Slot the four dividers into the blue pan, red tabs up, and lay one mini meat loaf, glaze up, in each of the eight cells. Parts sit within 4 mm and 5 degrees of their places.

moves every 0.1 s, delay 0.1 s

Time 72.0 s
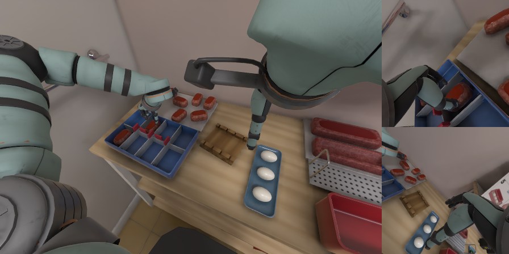C548 R526548296500600499544500590081t513490603i518589604m503590605e584489247 L453604362500600500586500450029t513489605i512433605m505462555e414528322 E526541

L512481551500519500500m500500505
L514491561501522500500m500501504
L514496562501522500500m500501503
L514498562501522500500
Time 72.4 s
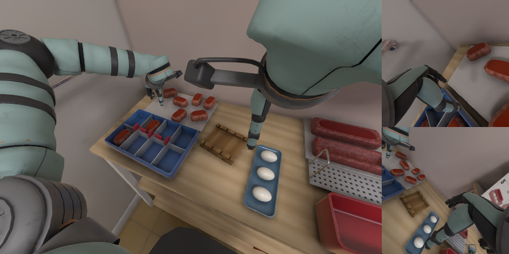C548 R526548296500600499544500590081t513490603i518589604m503590605e584489247 L459598388500600499567499425037t512495605i512427605m505464561e421528325 E526541

L514499561502523499500
L513504557502522499500
L512510551502519499500
L509517537502514499500
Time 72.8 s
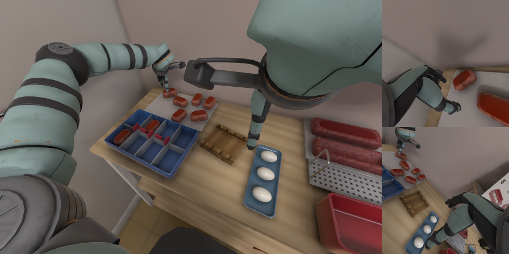C548 R526548296500600500544500590081t513490603i518589604m503590605e584489247 L465600414500600499540499408037t513495605i512427605m505464562e434537332 E526541

L505522521502509500500
L502517509
L501510501
hold
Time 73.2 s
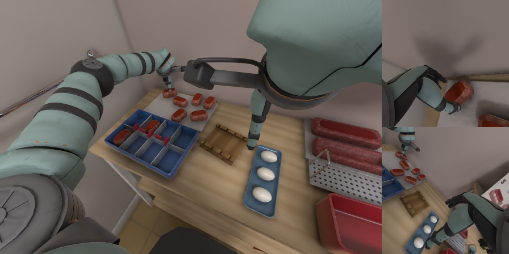C548 R526548296500600499544500590081t513490603i518589604m503590605e584489246 L466607420500600500533500406037t513495605i512427605m505464562e439544333 E526541

L501500498
hold
hold
L500508498500501500500t500498500i500503500
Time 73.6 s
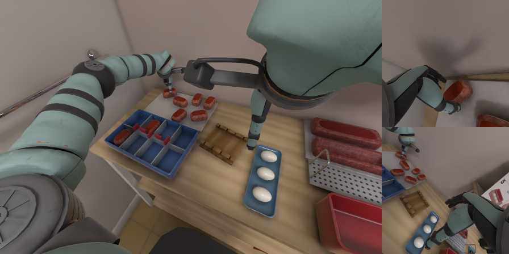C548 R526548296500600499544500590081t513490603i518589604m503590605e584489247 L466608420500600500533500406037t513495605i512427605m505464562e439545333 E526541

L500517498t500492500i500509500
L500514498t500489500i500513500
L501507498t500490500i500511500
Lt500495500i500502500
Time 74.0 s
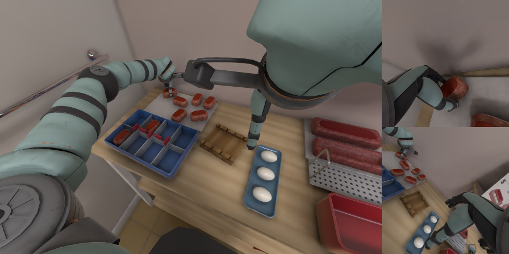C548 R526548296500600499544500590081t513490603i518589604m503590605e584489247 L466614420500600500532500405026t513488605i512436605m505464562e440548333 E526541

Lt501499500i501503500
L500500498t501496499i501507499m500500497
L500499498
L501492498t501493499i501509499
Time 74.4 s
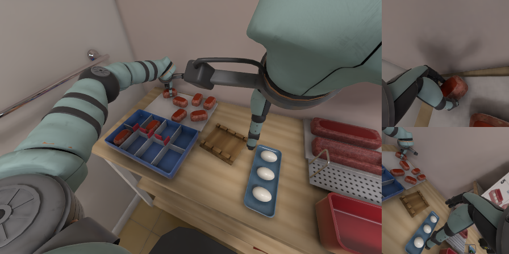C548 R526548296500600499544500590081t513490603i518589604m503590605e584489247 L466614420500600500532500405024t513487604i513437605m505463560e440549334 E526541

L501484498t500493499m500500497
L500474498
L498465495m500500497
L492461484500495500500m500500497
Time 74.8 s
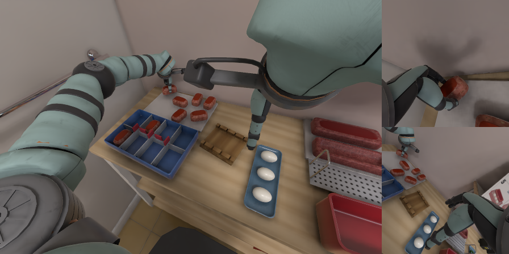C548 R526548296500600499544500590081t513490603i518589604m503590605e584489246 L466607420500600500532500405023t513487604i513439605m505463557e439545333 E526541

L484463472500489500500
L477475460500484500500
L473489452499480500500
L471496449499478500500
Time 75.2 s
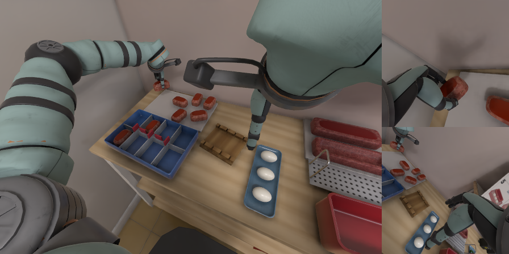C548 R526548296500600499544500590081t513490603i518589604m503590605e584489247 L458595407500600501549501413022t513486604i513439605m505463555e427533329 E526541

L470498448499478500500
L470499448499479501500
L471499449499479501500
L473503452499480500500t501492500i500507499m500499499
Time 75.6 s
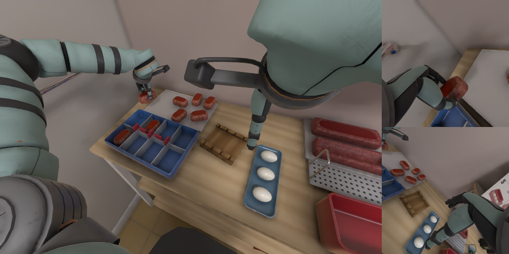C548 R526548296500600499544501590081t513490603i518589604m503590605e584489247 L445595385501600501574501432022t513486604i513440605m505463555e412526321 E526541

L476508457498482500500
L484515471498487501500
L492519484499493501500
L497515493
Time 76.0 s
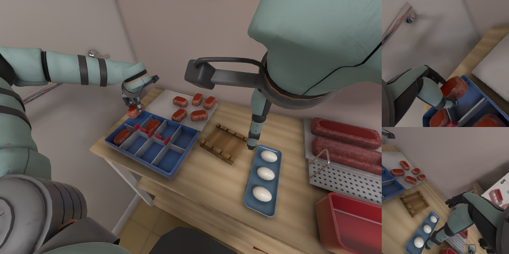C548 R527548296500600499544500590081t513490603i518589604m503590605e585489247 L436601370500600500587500451021t513485605i512440605m505462554e404527315 E526541

L500507498
hold
L501498498
L500498498
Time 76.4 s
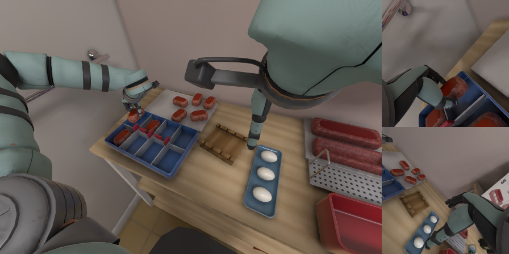C548 R526548296500600499544500590081t513490603i518589604m503590605e584489247 L436604369500600500588500452021t513485605i512440605m505462554e404528315 E526541

hold
L501499499
L501506499
L501514499500499500500
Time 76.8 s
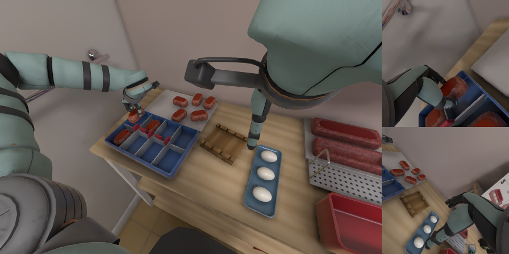C548 R526548296500600499544500590081t513490603i518589604m503590605e585489247 L436605369500600500588500452021t513485605i512440605m505462554e404528316 E526541

L500518499
L500518499
L500514498
L500508498
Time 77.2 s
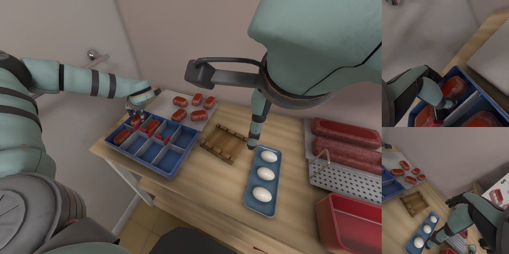C548 R526548296500600499544500590081t513490603i518589604m503590605e584489247 L436614369500600500588500452021t513485605i512440605m505462554e406532318 E526541

L501503498
hold
hold
L500497499
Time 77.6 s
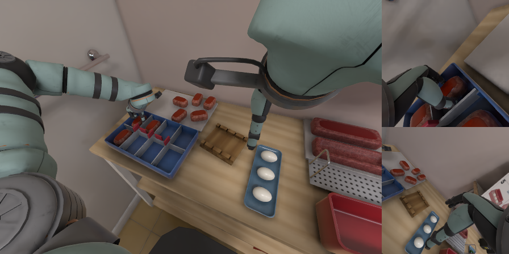C548 R526548296500600499544500590081t513490603i518589604m503590605e584489247 L436615369500600500588500452021t513485605i512440605m505462554e407532319 E526541

hold
L500498499t500497499i501504499
L501500499t500499500i500501500
Lt500501500i500499500
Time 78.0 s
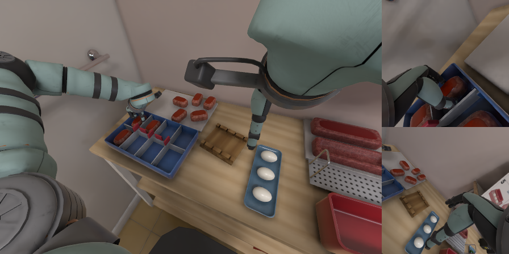C548 R526548296500600499544500590081t513490603i518589604m503590605e584489247 L436615369500600500588500452022t513485605i512439605m505462554e407532319 E526541

Lt500501500i500498500
L500493498t500502500i500498500
L500484498t500503500i500498500
L502473500500502501500t500508500i500492500m500501503
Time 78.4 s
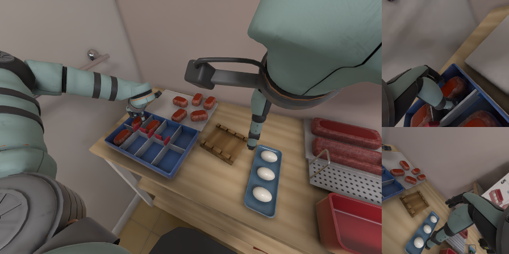C548 R526548296500600499544500590081t513490603i518589604m503590605e585489247 L436613369500600500588500452025t513487605i512437606m505462554e406531318 E526541

L506463502499506501500t500509500i500489500m500500505
L514464507498513501500t500506500m500500505
L523474514497523502500i500496500m500500505
L530484520496530504500
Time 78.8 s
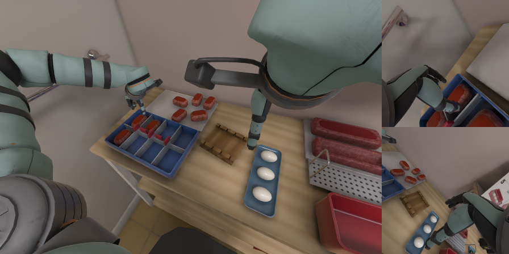C548 R527548296500600499544500590081t513490603i518589604m503590605e585489247 L442600373498600497576500435038t513495605i512426606m505463559e406527317 E526541

L533491521497532504500m500500503e518496511
L533496520497532504500
L532497520498532505500m500500501
L532498519499532505500
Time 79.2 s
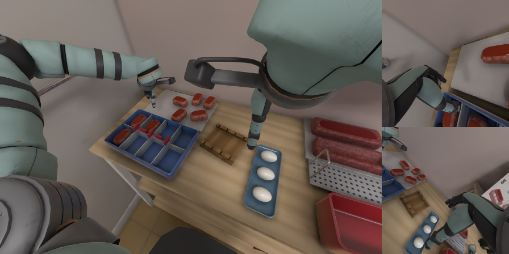C548 R526548296500600499544500590081t513490603i518589604m503590605e584489247 L456597383488599495537500407038t513495605i512426606m505463562e413525321 E526541

L532499519499532504500
L533500519500532504500
L533501519501532505500
L532503518501531505500
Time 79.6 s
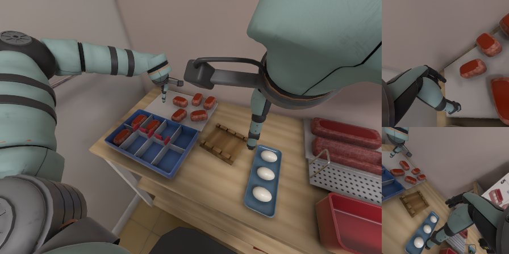C548 R526548296500600499544500590081t513490603i518589604m503590605e584489247 L470598392479598502489500401038t513495605i512426606m505463562e420528325 E526541

L530507517502530504500
L525513514502526503500
L518518510502518502500
L510519506501511501500
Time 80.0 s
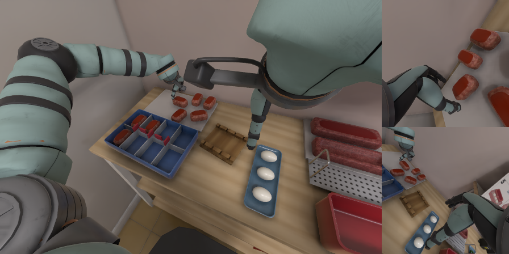C548 R526548296500600499544500590081t513490603i518589604m503590605e584489247 L480602398476596512455500411038t513495605i512426606m505463562e425531328 E526541

L505513501501505500500
L502506499
hold
L500498498500500500500
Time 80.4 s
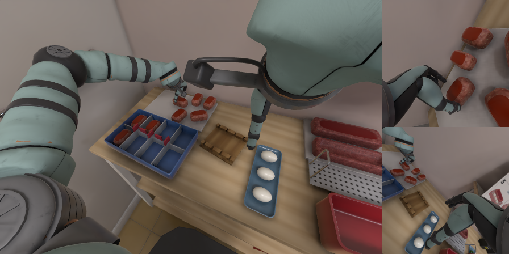C548 R526548296500600499544500590081t513490603i518589604m503590605e584489247 L482608400476596514449500414038t513495605i512426606m505463562e428535330 E526541

hold
hold
L500509499t500497500i501503500
L501518499t500492500i501508500
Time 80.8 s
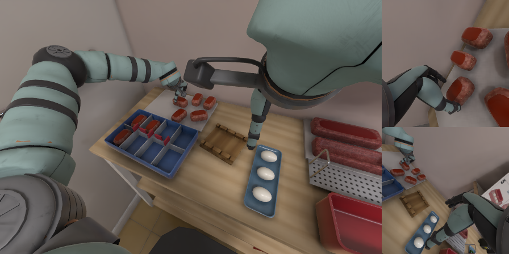C548 R526548296500600499544500590081t513490603i518589604m503590605e584489247 L481609400476596514449500414037t513495605i512427606m505463562e428536330 E526541

L500515498500501500500t500490500i500510500
L500507498t500491500i500510500
Lt500491500i500505500
Lt500500499i500503499
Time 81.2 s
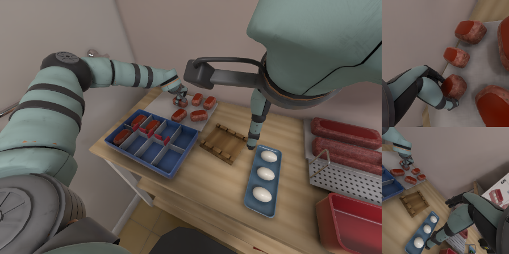C548 R526548296500600499544500590081t513490603i518589604m503590605e584489247 L481614400476596514448500414025t513487605i513435606m505463562e428539330 E526541

Lt501497499i501508499m500500498
Lm500500497
Lt501493499i501508499
L501497499t500492499m500500497
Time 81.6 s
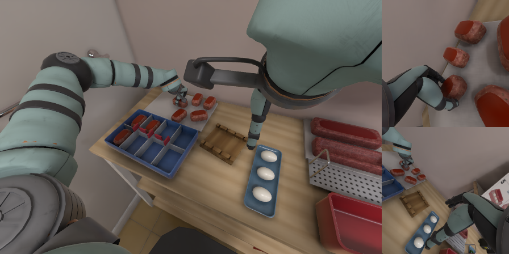C548 R526548296500600499544500590081t513490603i518589604m503590605e584489247 L481614400476596514449500414025t513488604i513438605m505463560e429539331 E526541

L501492499
L500484498t500492499i500507499m500500497
L500473498
L500465496500498500500
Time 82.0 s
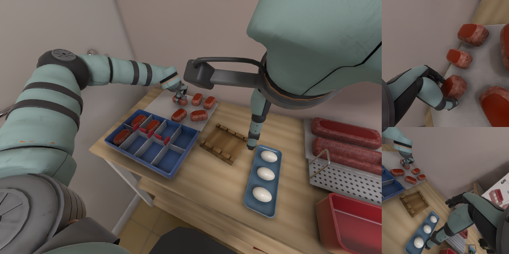C548 R526548296500600499544500590081t513490603i518589604m503590605e584489246 L481608400476596514448500414023t513486604i513439605m505463557e427535329 E526541

L496462484500490500500m500500498
L491464471500481500500
L488477460500475501500
L486490454500471501500
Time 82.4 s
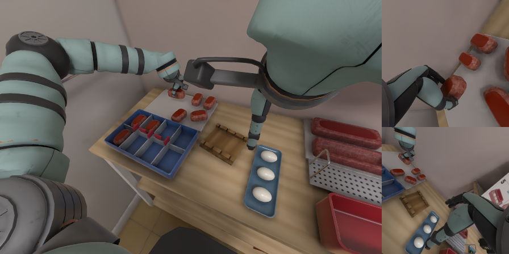C548 R526548296500600499544500590081t513490603i518589604m503590605e584489247 L478595389474596508471500404022t513486604i512439605m505463555e423526326 E526541

L485496453500469500500
L484498453499468500500
L484499452499468501500
L484499451499468501500
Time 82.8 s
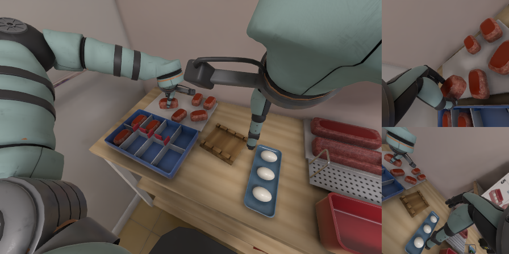C548 R526548296500600499544500590081t513490603i518589604m503590605e584489247 L472595371474596497512500401022t513485604i512439605m505463555e421522324 E526541

L485498451499468501500
L484498452499468501500
L484498452499469501500
L484499452499469501500
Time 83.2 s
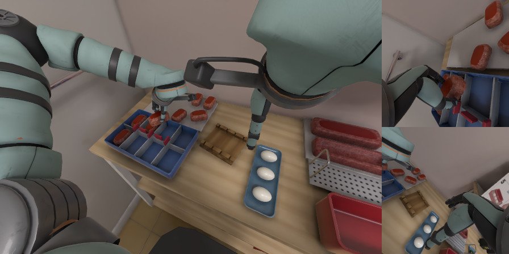C548 R526548296500600499544500590081t513490603i518589604m503590605e584489247 L465594350478596485556500417021t513485604i512439605m505463555e422519323 E526541

L485503455499470501500
L487508460499473501500
L490515471499481501500
L495520483499489501500
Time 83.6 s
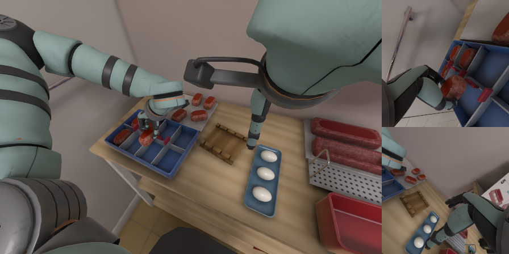C548 R526548296500600499544500590081t513490603i518589604m503590605e584489247 L459597332486596477584500446021t513485604i512439605m505463555e420520323 E526541

L498515492
L500507497
L501502498
hold
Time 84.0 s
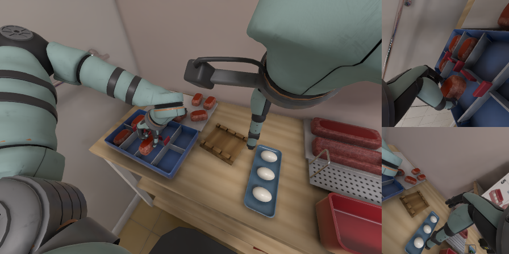C548 R526548296500600499544500590081t513490603i518589604m503590605e584489247 L458604329487596476587500452021t513485604i512439605m505463555e420525324 E526541

hold
L500498499
L500500499
L500507499
L500514499
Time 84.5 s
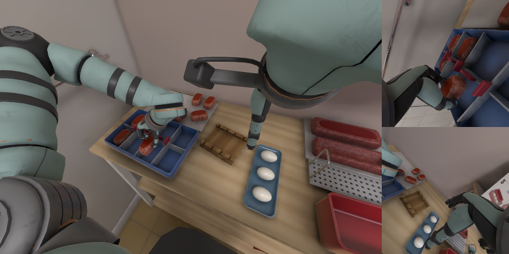C548 R526548296500600499544500590081t513490603i518589604m503590605e584489247 L458605329487596476587500451021t513485604i512439605m505463555e421526325 E526541

L500518499
L500518499
L501514499
L501509499
